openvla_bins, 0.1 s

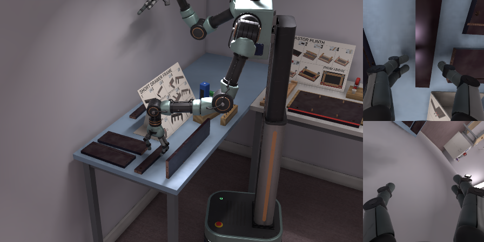R -195 -580 2297, -60 75 -28, 39 -3 -92, 120, tips 0 -69 146, 12 68 147, -12 67 146. L -124 141 2180, 0 86 51, -87 -25 42, 59, tips 0 39 145, 12 -37 147, -12 -38 146. Base. Camera 1270, 0 -86 -51

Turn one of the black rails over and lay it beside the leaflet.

128 128 128 128 128 128 242 128 128 128 128 128 128 128 128 128 128 132 130 128 128 128 120 128 128 128 128 128 128 128 128 128 128 128 128
